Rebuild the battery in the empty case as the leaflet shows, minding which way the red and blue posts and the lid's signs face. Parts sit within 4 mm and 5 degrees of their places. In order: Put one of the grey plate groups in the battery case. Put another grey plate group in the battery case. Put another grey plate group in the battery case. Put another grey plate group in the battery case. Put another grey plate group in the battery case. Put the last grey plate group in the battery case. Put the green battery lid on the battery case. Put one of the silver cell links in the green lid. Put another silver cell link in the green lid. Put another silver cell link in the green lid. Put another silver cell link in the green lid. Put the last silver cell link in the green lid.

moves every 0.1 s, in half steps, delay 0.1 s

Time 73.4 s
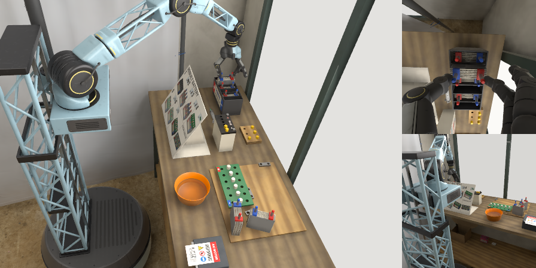C543 R560749648501600500598499519067t500452676i530595676m500543678r470601674e484623578

R500532500
R500518500
R499516498t500521496i500499500m500471492
R499506498t500507499i500499500m500490498
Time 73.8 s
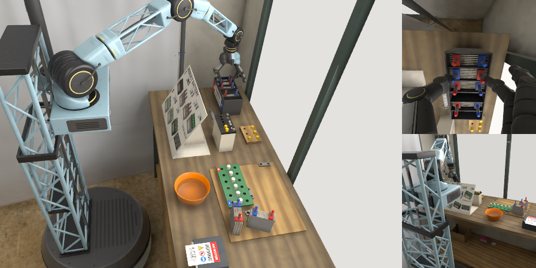C543 R560757648501600500598499519067t500452676i530595676m500543678r470601674e486628579

Rt500499500i500501500m500500501
Ri500501500m500500501
Rt500499500m500499500
Rt500499500m500499499
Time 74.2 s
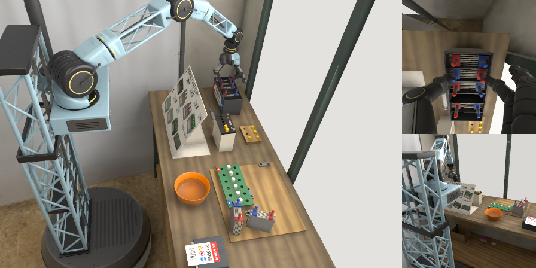C543 R560757648502600501598498519071t500451676i530596676m500546679r470601674e486629580

Rt500497500m500502499
Rt500493500i500509495m500507499r500508495
Rt500491500i500517491m500511499r500514491
Rt500494500i500517490m500507500r500514491
Rt500498500i500516489r500513490
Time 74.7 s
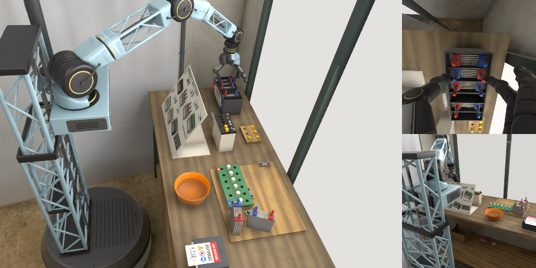C543 R560757648501600501598498519086t500444676i530607670m500553678r470610668e486629579

Ri500513490r500510492
Ri500510492r500508493
Ri500506495
Rr500503497
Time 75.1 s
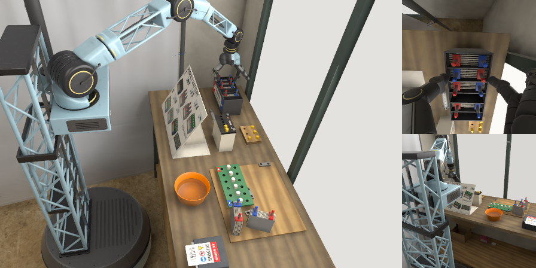C543 R560757648501600500598498519089t500443676i530622659m500555678r470622659e486629579

hold
Ri500501499
R500496500
R499484498
R500468494500502500500
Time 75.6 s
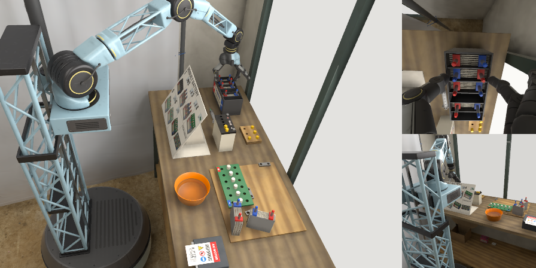C543 R560757648501600500598498519088t500443676i530624657m500555678r470624657e486629579

R500452477500506500500
R499448454500510500500
R501456422500516500500
R500470394501524502500
